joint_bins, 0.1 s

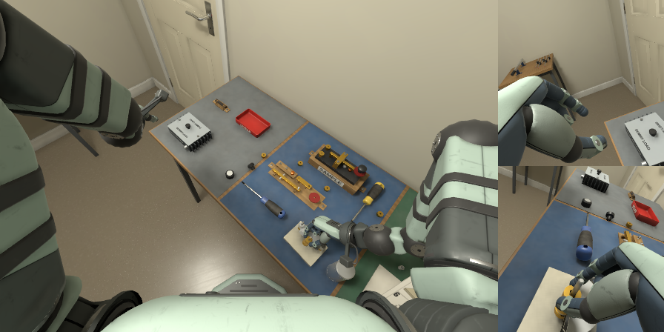R joints 96 27 -18 124 -64 15 -75, 289 -181 63, -22 40 -89, 87 49 0, 8, tips 14 23 105, 13 50 106, 6 37 56, -8 35 49. L joints 151 -7 -1 127 20 27 70, 540 262 330, 53 -19 -83, -56 -81 -18, 18, tips 13 -18 105, 13 -61 106, 6 -37 62, -9 -34 55. Torso joints 830. Base. Head 0 58. Camera 123 -1 747, 53 0 -85, 0 -100 0

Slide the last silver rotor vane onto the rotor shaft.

127 128 129 127 128 128 129 1 128 128 128 128 128 128 128 128 128 128 128 128 128 128 128 128 128 128 128 57 128 128 128 128 128 128 128 128 128 128 128 128 128 128 128 128 128 128
